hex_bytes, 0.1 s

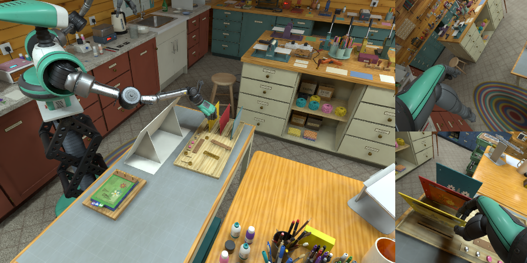R 80 857 1253, 4 94 33, 92 10 -39, 18, tips 15 30 125, 24 63 126, 6 63 126, -10 40 66, -22 39 60. L -431 393 1673, 0 100 0, -82 0 -57, 96, tips 15 12 123, 21 -106 124, 4 -106 125, -13 -107 122, -28 -104 102. Base. Camera 977, 1 61 79, 100 -1 0

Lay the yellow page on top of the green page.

800800800800800800EE68008128008007EE8018007E9800800800800800800800800800800800800800000800800800800800800800800800800800800800800800800800800
